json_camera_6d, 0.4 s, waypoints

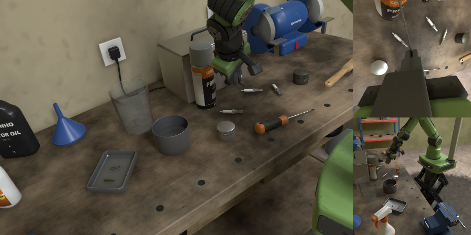R 166 -109 829, 26 44 86, 65 -74 18, 4. Camera 551, -15 -81 -57
{"arm": {"position": [0.166, -0.109, 0.829], "rotation": [-0.709, -0.516, 0.481, 0.654, -0.735, 0.177], "gripper": 0.004}}

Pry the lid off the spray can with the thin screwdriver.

{"arm": {"position": [0.146, -0.101, 0.822], "rotation": [-0.527, -0.626, 0.575, 0.716, -0.691, -0.097], "gripper": 0.000}}
